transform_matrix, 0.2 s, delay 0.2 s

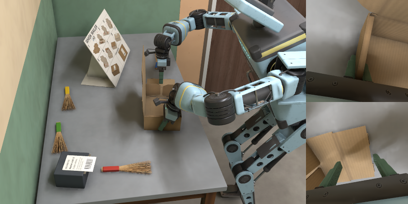R 496 -272 35, 1 10 -100, -10 -99 -10, 80. L 534 114 21, 38 -3 -92, -10 -100 -1, 9. Base. Camera 691 1309 1062, -8 -80 -60, -100 8 2
right matrix: 0.994 -0.105 0.010 0.496 -0.105 -0.990 0.095 -0.272 -0.001 -0.096 -0.995 0.035; gripper: 0.080
left matrix: 0.919 -0.095 0.383 0.534 -0.090 -0.995 -0.031 0.114 0.385 -0.006 -0.923 0.021; gripper: 0.009
base: 0.000 0.000 0.000

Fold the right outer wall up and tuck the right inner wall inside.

right matrix: 0.994 -0.105 0.011 0.496 -0.105 -0.990 0.096 -0.271 0.000 -0.097 -0.995 0.013
left matrix: 0.912 -0.095 0.398 0.534 -0.090 -0.995 -0.031 0.115 0.399 -0.008 -0.917 0.016; gripper: 0.007
